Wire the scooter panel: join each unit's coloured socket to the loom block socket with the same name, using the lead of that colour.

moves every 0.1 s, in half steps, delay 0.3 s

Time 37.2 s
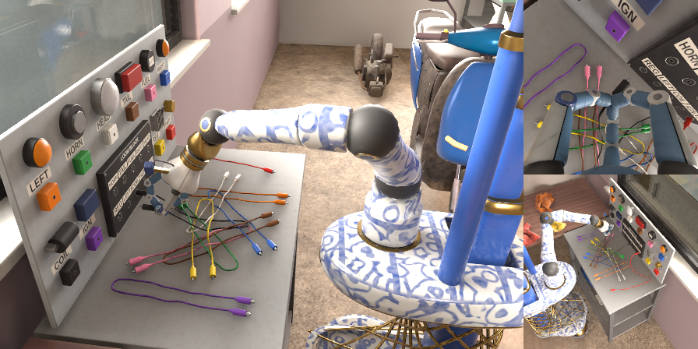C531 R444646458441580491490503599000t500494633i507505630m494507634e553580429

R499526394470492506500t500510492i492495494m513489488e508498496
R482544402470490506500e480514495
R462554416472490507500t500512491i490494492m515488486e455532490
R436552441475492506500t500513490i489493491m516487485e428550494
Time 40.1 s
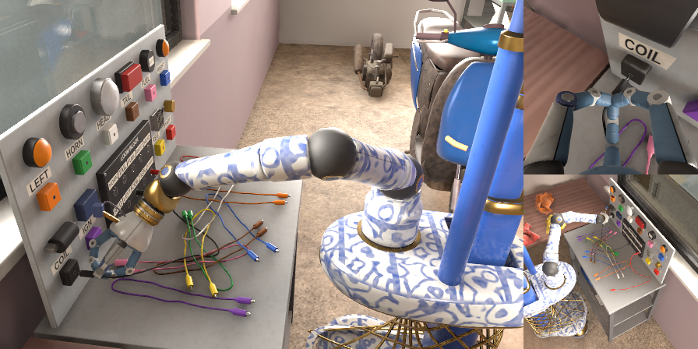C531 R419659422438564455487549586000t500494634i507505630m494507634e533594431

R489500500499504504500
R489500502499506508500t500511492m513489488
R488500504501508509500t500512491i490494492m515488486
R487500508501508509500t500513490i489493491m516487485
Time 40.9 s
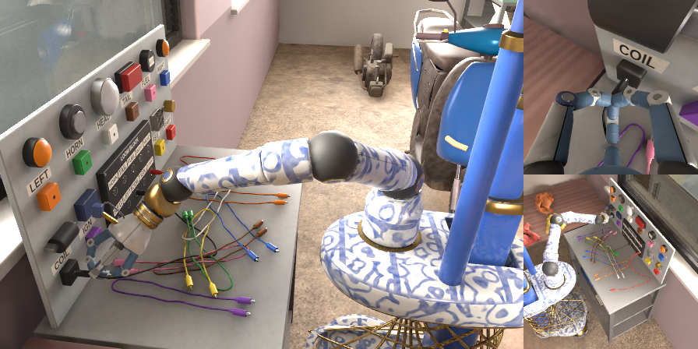C531 R417659423432560458488548587000t500494633i507505630m494507634e533594430

hold
hold
R483500507501504504500
R478500509500506506500
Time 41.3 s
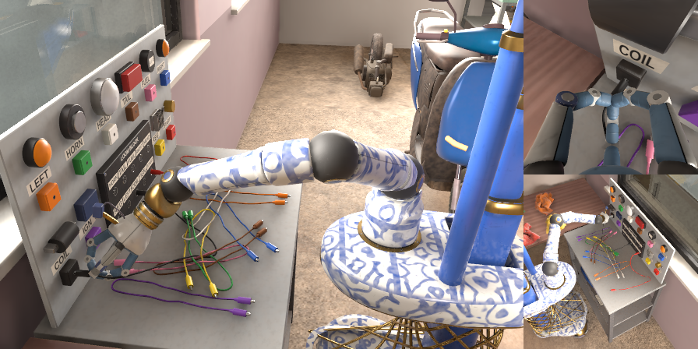C531 R417659423432560458488548587000t500494633i507505630m494507634e533594430

R474500512
R472502513
hold
R482500509
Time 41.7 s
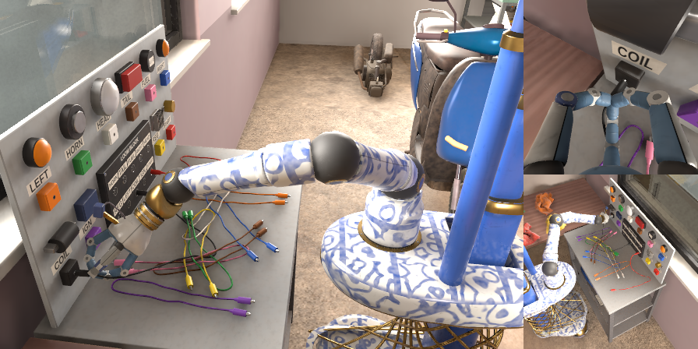C531 R416659423430559459489548587000t500494633i507504630m493507634e533595430

R490500505
R497500501e505504491
R503500499
R505500498
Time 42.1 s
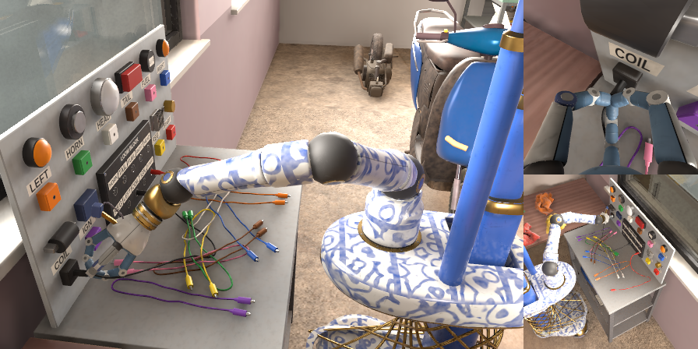C531 R415659423430559459489548587000t500493634i506504630m493507634e533595430

hold
R503498499t500513490i490494491m515488485
Rt500512492i491494493m514488487
hold
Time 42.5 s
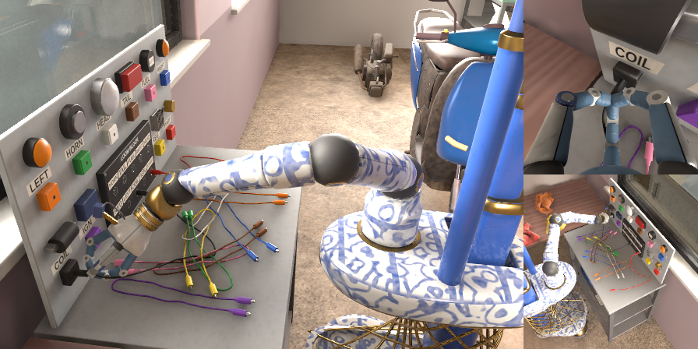C531 R416659423429558460490548587000t500494634i507504631m494507635e534595428

hold
Rt500512491i491494492m515488486
Rt500507493i494496494m510491489
Rt500497497i501500499m501496495
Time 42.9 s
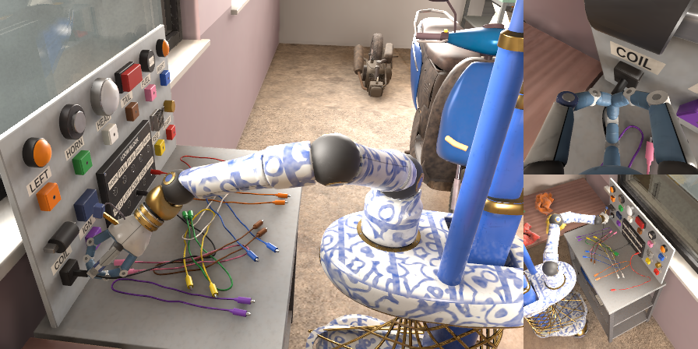C531 R416659423429558460490548587000t500495634i507505631m494507635e534595428

Rt500491499i506503501m494500498
Rt500490499i506503502m492501498
Rm491501500
Rt500497500m493500500
Rm494500500
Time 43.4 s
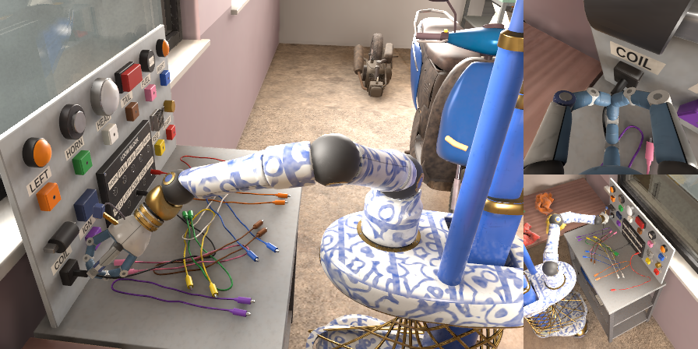C531 R416659423429558460489548587006t500489633i510506631m492507632e535595428

R502500501t500501500m496500501
hold
R506498500m498499501
R516494503502500501500
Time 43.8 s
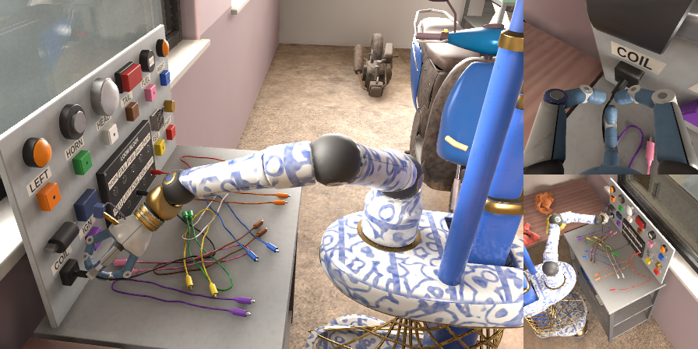C531 R416659423430558460489548587016t500484633i513507633m485508632e535595428

R527486507504498499500m499499501
R548478515517494500500m500499501
R565474527532488501500
R571476546547482500500m501499500e557466488
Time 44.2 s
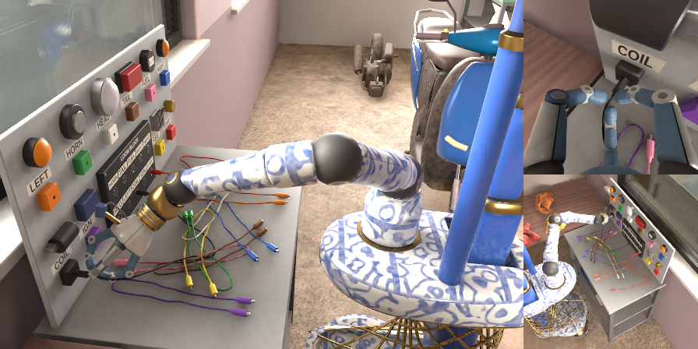C531 R419658423429559460489547588016t500485633i513507633m484508633e537592428

R565488568556476497500m502500499e546478489
R552506582561472494500e522494491
R533524588560470492500e498508493
R509542588559468489500m501500500e470528496
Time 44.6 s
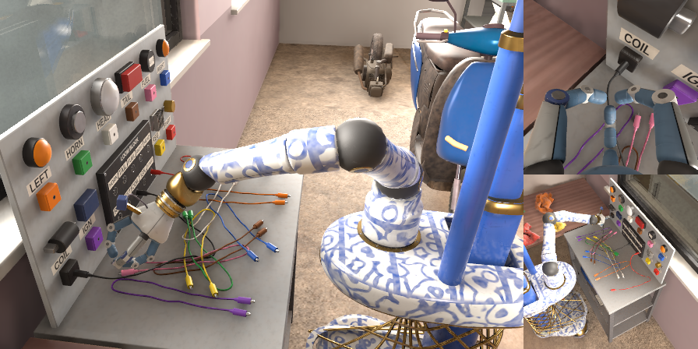C531 R432654431433568469479523595015t500485633i513507633m485508633e548585426

R491554580553470487500e455542497
R474556561540476489500e446546502
R466552541524486493500e447544507
R469538523511494498500
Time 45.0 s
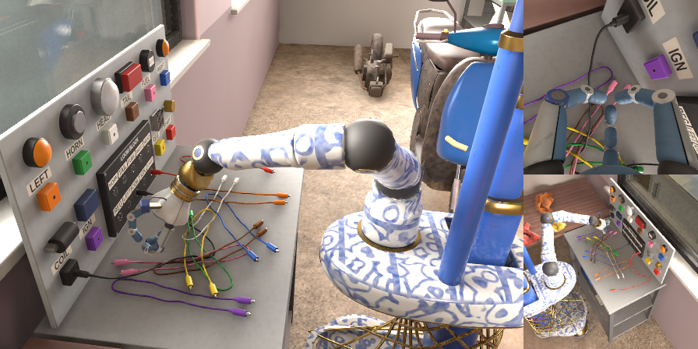C531 R437661449442581486458485589015t500485633i513507633m486508633e544590425

R477522511
R489508502500500500500
hold
hold
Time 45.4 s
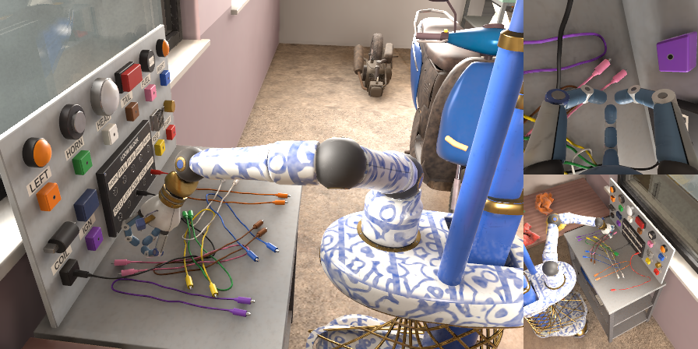C531 R431670457447585494449474582014t500485633i513507633m487508633e535597426

hold
hold
hold
R500498500
hold
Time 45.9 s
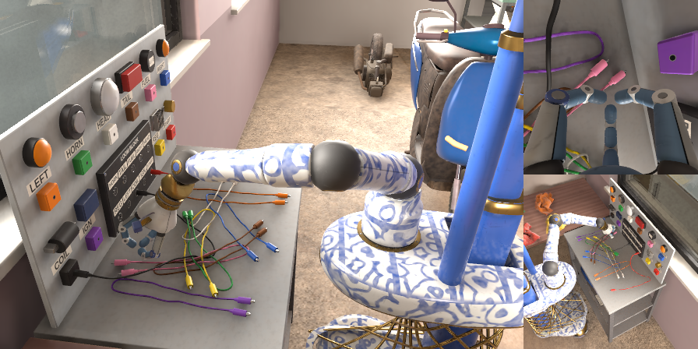C531 R430671457447585494449474582014t500485633i513507633m487508633e535597427

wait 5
R484514497
R470528494
R466536494
R475536493
R486532497
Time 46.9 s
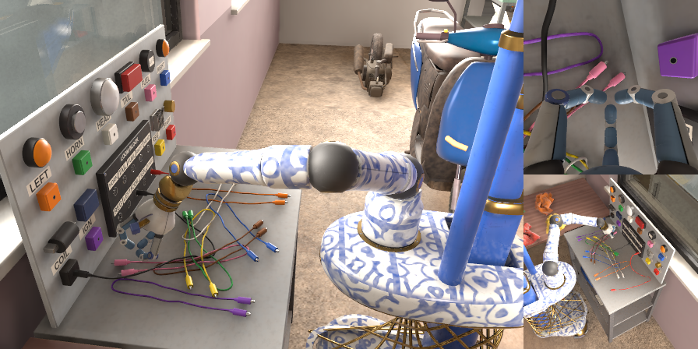C531 R428673456447585494449474582014t500485633i513507633m487508633e534598427

R496526499t500503500i498499500m502499500e493520495
R498522499502500501500t500504501i496497500m504497500e498516495
R500514500i500500501m504497500e499510496
R500516500t500504500i501500501m505497500
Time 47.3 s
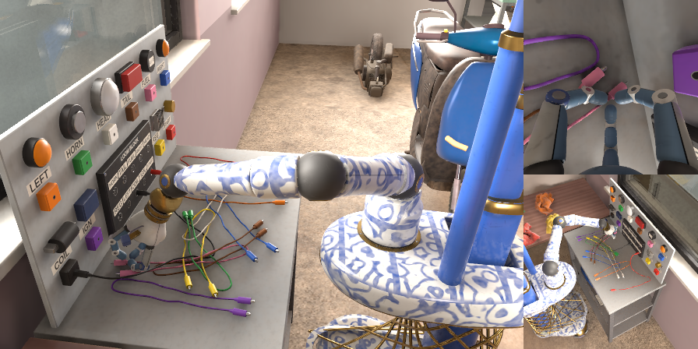C531 R424680456447585494449474582013t500486632i513507632m487508633e528605428

Rt500505500m505498500
Rt500499500m501500499
Rt500503498i496496499m505497496
hold
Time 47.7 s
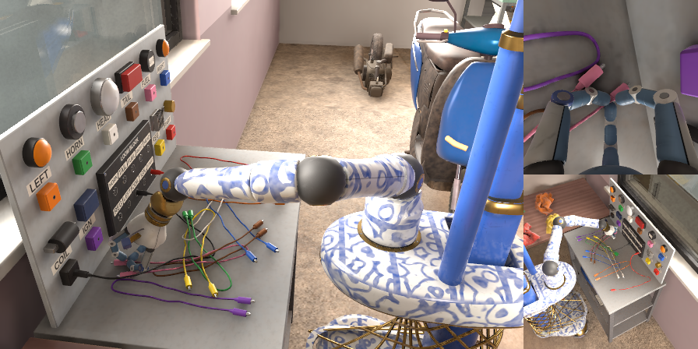C531 R424681456447584495449473582007t500491632i514509631m491505633e529605427

hold
R500504500
R500496500
R500488500
R500478500
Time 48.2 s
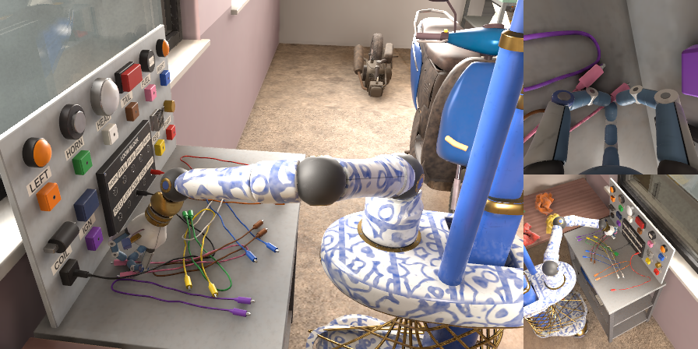C531 R424681456447584495449473582007t500491632i514509630m492505632e529605428

R500472500i498499500
R500470500t500504497i498499499m506495495
R500468500t500505497i497499499m507495495
R500470500i497498499m508494495
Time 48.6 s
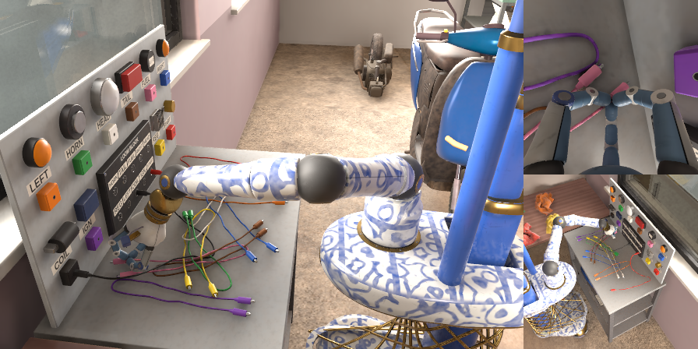C531 R424678456447585495449473582004t500491632i510505630m492506633e529603428

R500482500t500506496i497498498m508494494
Rt500506497i498499499
R500498500
Ri498499499
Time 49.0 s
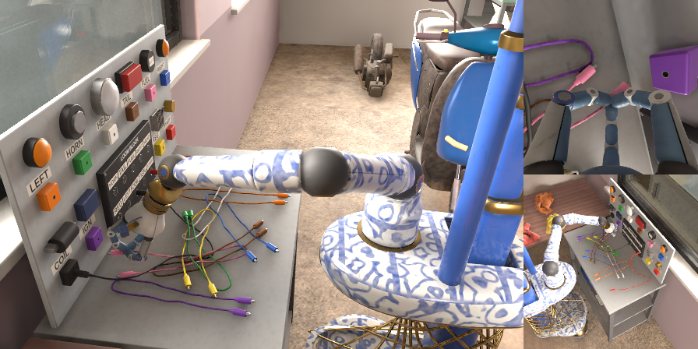C531 R424672456447585495449473582001t500492632i507504629m493506633e530601429

Rt500506496
R502498501t500507496i496498498m509493493
R509492499t500507495i496497497m510492492
R521484501e519488490
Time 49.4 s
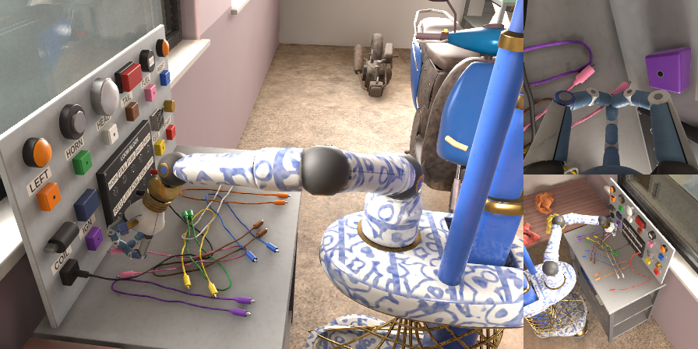C531 R424671456447585495449473582001t500493633i507504629m493506633e530601429

R543470511500502500500t500508495i495497497e534474487
R560456523500504500500e548456490
R572450542499508502500t500509494i493496495m513490490e554446496
R576450561499512502500t500511492i491495493m515489487e552446502
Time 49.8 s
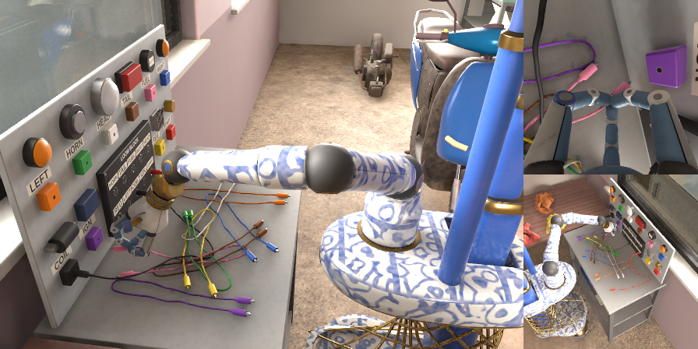C531 R427669456447585495449473582001t500493633i507504630m493506633e532599428

R574454577501512503500t500512490i489493491m517488485e545450510
R567458587502512501500t500514489i488493490m518487483e534454516
R558460595502514501500i487492489e521460524
R549462602501514503500t500515488m519487481e510464531
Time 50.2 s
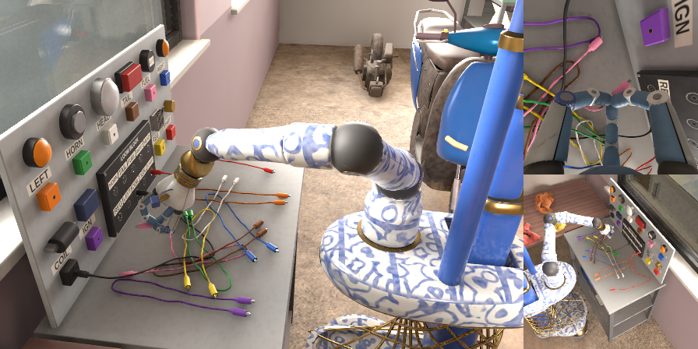C531 R442658466445583498455473585000t500493633i507504630m493506633e543588427

R528466607501512503500i486492488m520486481e489474538
R501470606501512503500t500514489i487492489m518487483e466486543
R459478587501512503500t500512491i490494492m516489486e443508541
R427486563501510503500t500514489i488493490m518488483e427526538
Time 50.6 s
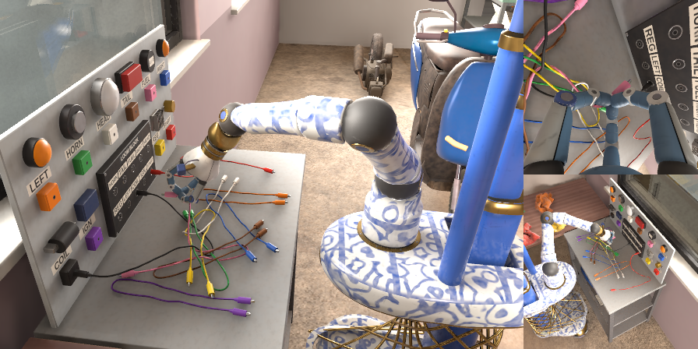C531 R454650489443582504464471589000t500493633i507504630m494506634e548578434

R419494537t500515488i486492488m519487481e432534529
R429496521t500517486i485491486m521486479
R448498509
R467500503
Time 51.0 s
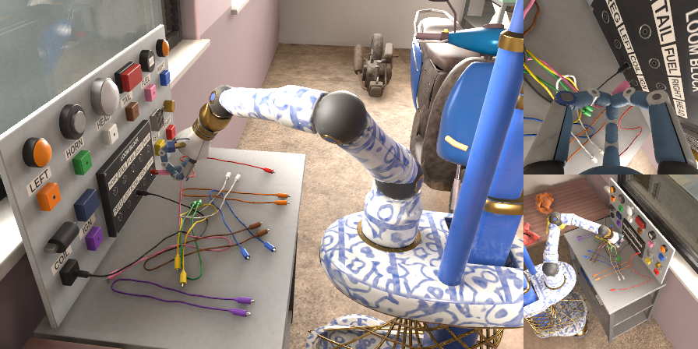C531 R443646503442581508470470591000t500493633i507504630m494506634e538580441

R485500499
hold
R500498500
hold
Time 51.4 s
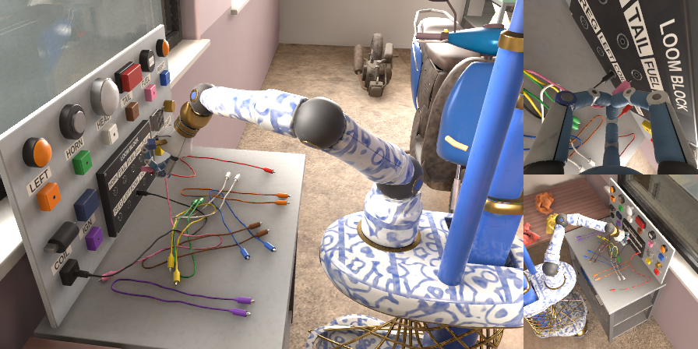C531 R433646505442581508470470591000t500494633i507504630m494506634e529585445

hold
R500500500500502500500
hold
hold
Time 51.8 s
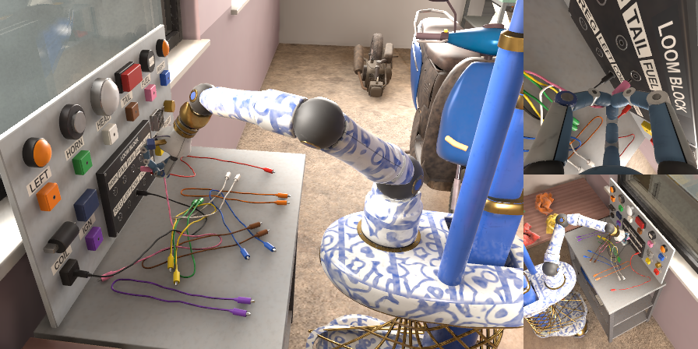C531 R433646505442581508470470591000t500494633i507504630m494506634e529585445

hold
hold
hold
hold
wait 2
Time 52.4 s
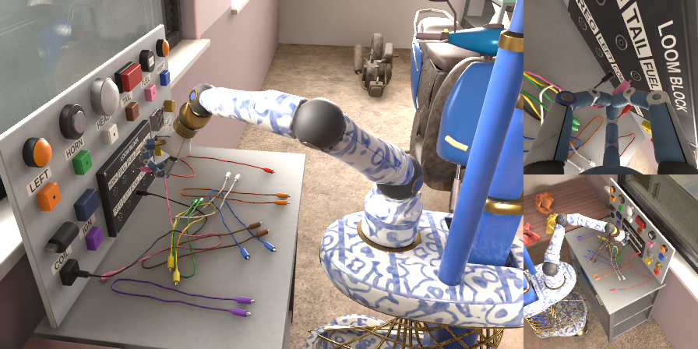C531 R433646505442581508471470591000t500494633i507504630m494506634e529585445

hold
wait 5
R496498501496504499500
R494498500492508497500
R491498501491510495500
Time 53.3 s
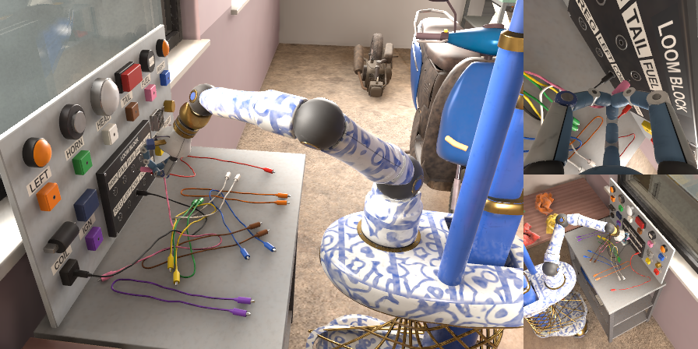C531 R433646505442581508471470591000t500494633i507504630m494506634e529585445

R491498501493510495500
R491498501
R491498501m521485478
R493498502
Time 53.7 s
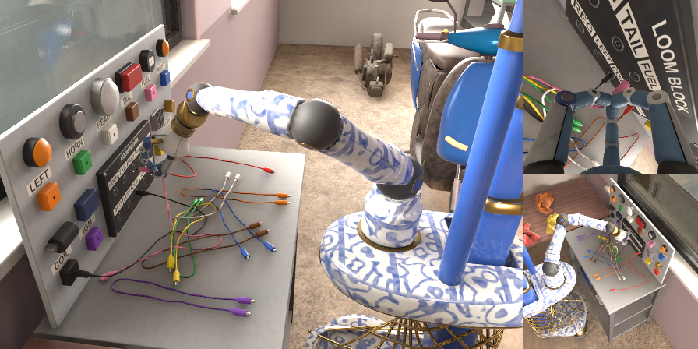C531 R432646505444583508475474593000t500494633i507504630m494506634e527586446

R491500501499500502500
R491500501500500506500
R489500500500500511500
R489500500502500511500
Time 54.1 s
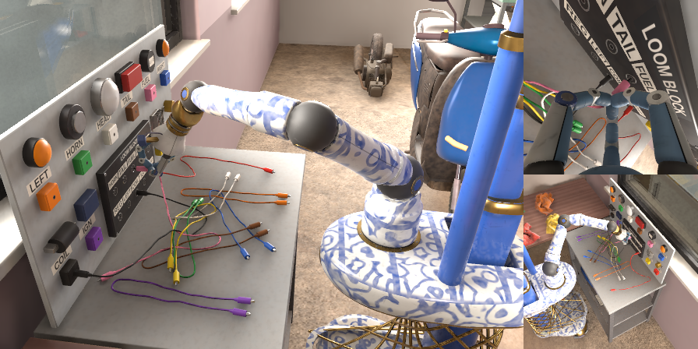C531 R430646505445583508477476594000t500494633i507504630m494506634e526587447

R489500500501500509500i484491485
R491500501500500506500
hold
hold
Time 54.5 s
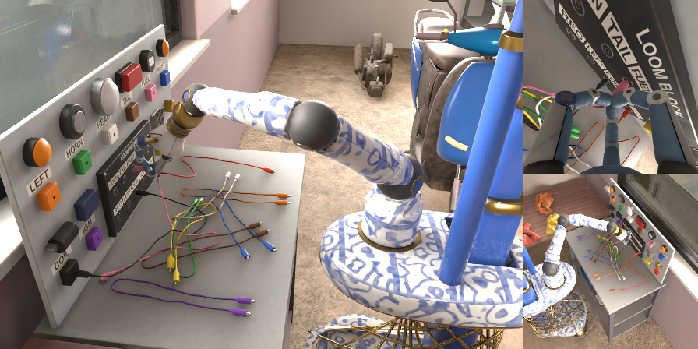C531 R429646505441580508479475594000t500494633i507504630m494506634e526587446

hold
hold
hold
hold
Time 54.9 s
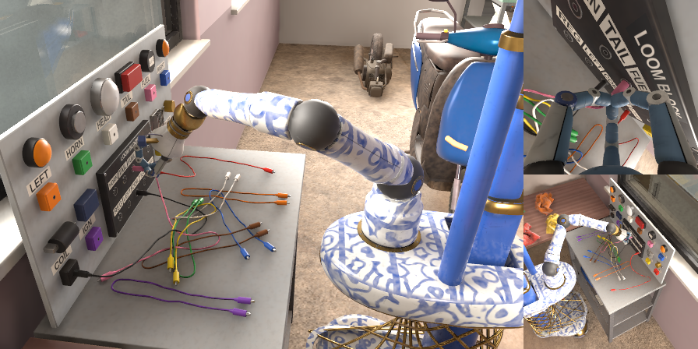C531 R428646505438578508480474594000t500494633i507504630m494506634e527586446

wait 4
R493500502501500503500
R489500502502500505500e494508498
R484500503e492510499
R480500503e490508505
R480498503499498502500e492506506
Re492506504
